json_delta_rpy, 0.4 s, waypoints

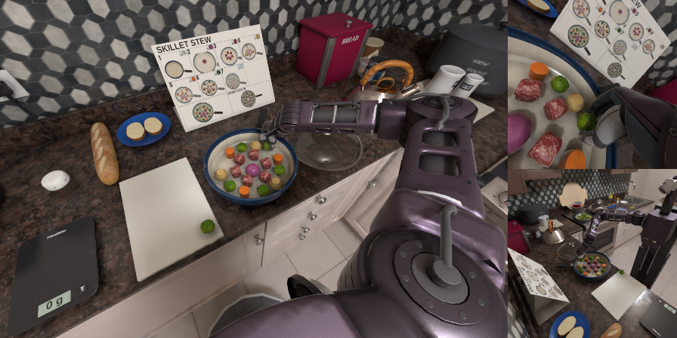R 516 -327 53, 0 0 -100, 98 -18 0, 26, tips 13 20 104, 20 58 105, 6 58 105, -9 35 47, -18 35 43. Base. Camera 116 -41 541, 54 -30 -79, -50 -87 0

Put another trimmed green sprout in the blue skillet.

{"arm": {"position": {"x": 0.2, "y": 0.0, "z": -23.2}, "rotation": {"roll": 0.0, "pitch": -0.1, "yaw": 0.0}, "grip": 0.14, "thumb": {"thumb_x": 0.8, "thumb_y": 8.4, "thumb_z": -1.8}, "index": {"index_x": -0.6, "index_y": -4.9, "index_z": -1.0}, "middle": {"middle_x": -0.2, "middle_y": -3.8, "middle_z": -1.1}, "ring": {"ring_x": -0.2, "ring_y": 0.2, "ring_z": -0.2}, "little": {"little_x": 0.4, "little_y": 0.0, "little_z": -0.1}}}
